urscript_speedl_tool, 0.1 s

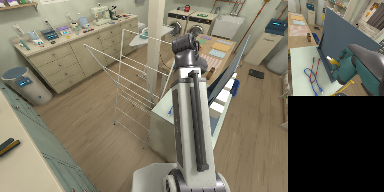R 267 375 505, 3 95 30, 100 -4 2, 0, tips 19 37 106, 19 59 104, 7 32 70, -8 29 63, -17 31 56. Base. Head 0 49. Camera 1682, 0 75 66, 100 0 0

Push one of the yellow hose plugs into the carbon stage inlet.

speedl(in_tool([0.070, -0.135, -0.017, 0.50, 0.20, -0.43]), a=5)
rq_move(255)
set_thumb([0.000, 0.000, 0.000])
set_index([0.000, 0.000, 0.000])
set_middle([0.000, 0.000, 0.000])
set_ring([0.000, 0.000, 0.000])
set_little([0.000, 0.000, 0.000])
set_base([0.000, 0.000, 0.00])
set_head([0.00, 0.00])
